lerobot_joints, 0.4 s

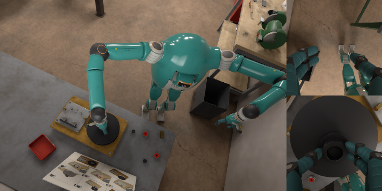R joints 109 94 -112 89 109 -72 162, 443 -501 155, -1 0 -100, -88 -47 1, 41, tips 0 -30 145, 12 28 146, -12 29 147. L joints 106 80 -85 117 -75 82 -33, 413 243 216, 1 0 -100, -3 -100 0, 62, tips 0 40 146, 12 -39 146, -12 -39 147. Torso joints 469. Base. Camera 681 -392 1103, -43 13 -89, -1 99 14
{"right_j1.pos": 108.6, "right_j2.pos": 94.4, "right_j3.pos": -112.3, "right_j4.pos": 89.3, "right_j5.pos": 109.1, "right_j6.pos": -71.6, "right_j7.pos": 161.7, "right_grip.pos": 32, "right_thumb_x.pos": 0.0, "right_thumb_y.pos": -29.6, "right_thumb_z.pos": 144.8, "right_index_x.pos": 11.5, "right_index_y.pos": 27.8, "right_index_z.pos": 146.2, "right_middle_x.pos": -11.5, "right_middle_y.pos": 28.6, "right_middle_z.pos": 146.6, "left_j1.pos": 106.2, "left_j2.pos": 80.0, "left_j3.pos": -85.0, "left_j4.pos": 117.1, "left_j5.pos": -75.3, "left_j6.pos": 82.4, "left_j7.pos": -33.5, "left_grip.pos": 49, "left_thumb_x.pos": 0.0, "left_thumb_y.pos": 40.0, "left_thumb_z.pos": 145.6, "left_index_x.pos": 11.5, "left_index_y.pos": -39.0, "left_index_z.pos": 146.5, "left_middle_x.pos": -11.5, "left_middle_y.pos": -38.7, "left_middle_z.pos": 146.6, "t1.pos": 469.4, "forward.pos": 0.0, "left.pos": 0.0, "turn_left.pos": 0.0}

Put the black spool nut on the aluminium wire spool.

{"right_j1.pos": 108.4, "right_j2.pos": 94.3, "right_j3.pos": -112.2, "right_j4.pos": 89.0, "right_j5.pos": 109.4, "right_j6.pos": -71.6, "right_j7.pos": 166.8, "right_grip.pos": 22, "right_thumb_x.pos": 0.0, "right_thumb_y.pos": -27.1, "right_thumb_z.pos": 144.3, "right_index_x.pos": 11.5, "right_index_y.pos": 26.0, "right_index_z.pos": 145.8, "right_middle_x.pos": -11.5, "right_middle_y.pos": 26.7, "right_middle_z.pos": 145.7, "left_j1.pos": 106.1, "left_j2.pos": 79.9, "left_j3.pos": -85.0, "left_j4.pos": 117.0, "left_j5.pos": -75.3, "left_j6.pos": 82.4, "left_j7.pos": -33.5, "left_grip.pos": 49, "left_thumb_x.pos": 0.0, "left_thumb_y.pos": 40.2, "left_thumb_z.pos": 145.7, "left_index_x.pos": 11.5, "left_index_y.pos": -39.3, "left_index_z.pos": 146.5, "left_middle_x.pos": -11.5, "left_middle_y.pos": -39.4, "left_middle_z.pos": 146.6, "t1.pos": 469.6, "forward.pos": 0.0, "left.pos": -0.3, "turn_left.pos": 0.0}
